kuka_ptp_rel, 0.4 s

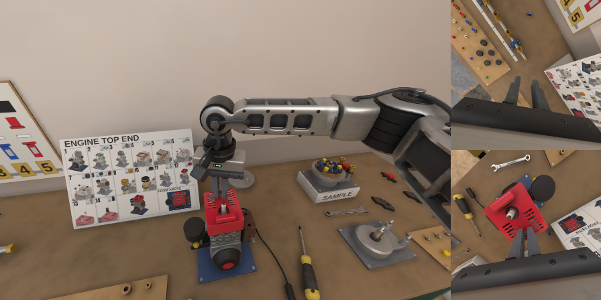R joints 96 23 -94 97 -85 88 -88, 430 -49 212, 0 0 -100, 31 95 0, 8. L joints 97 84 -76 96 -100 99 -126, 415 512 316, 23 18 -96, 70 -72 3, 24. Torso joints 450. Base. Camera 128 -14 543, 82 -13 -55, -16 -99 0

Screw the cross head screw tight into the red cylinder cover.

R: PTP_REL {A1 0.98, A2 -0.02, A3 -1.47, A4 0.01, A5 0.92, A6 -1.23, A7 45.37}
R: GRIP(0.0)
L: PTP_REL {A1 -0.12, A2 0.09, A3 -0.09, A4 0.11, A5 -0.01, A6 -0.21, A7 0.05}
SET_torso({t1 1.2})
